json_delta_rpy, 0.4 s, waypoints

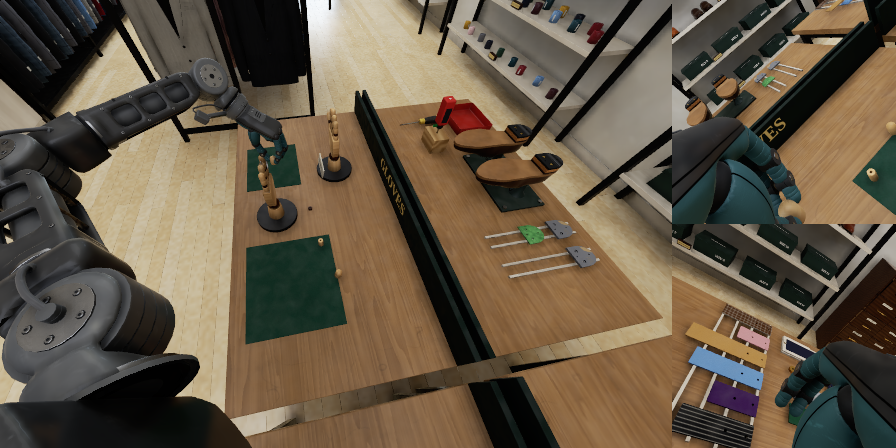R 422 -458 1103, 0 1 -100, 76 -65 0, 56, tips 15 11 124, 24 82 125, 6 82 125, -10 41 66. L 386 594 1031, 1 -2 -100, -74 67 -2, 8, tips 15 -34 124, 24 -58 125, 6 -56 125, -11 -43 56. Base. Head 53 56. Camera 203 57 1502, 34 45 -83, 80 -60 0

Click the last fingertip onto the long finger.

{"right": {"position": {"x": -0.3, "y": 0.0, "z": -0.2}, "thumb": {"thumb_x": -0.1, "thumb_y": 0.1, "thumb_z": 0.0}, "ring": {"ring_x": 0.0, "ring_y": 0.0, "ring_z": 0.1}}, "left": {"position": {"x": -22.5, "y": 43.2, "z": 12.7}, "rotation": {"roll": 0.0, "pitch": -0.1, "yaw": 6.2}, "grip": 0.00, "thumb": {"thumb_x": 1.1, "thumb_y": -15.5, "thumb_z": -5.3}, "index": {"index_x": -1.9, "index_y": 9.4, "index_z": -3.5}, "middle": {"middle_x": -0.3, "middle_y": 6.7, "middle_z": -3.2}, "ring": {"ring_x": 0.5, "ring_y": 0.4, "ring_z": 0.3}}}
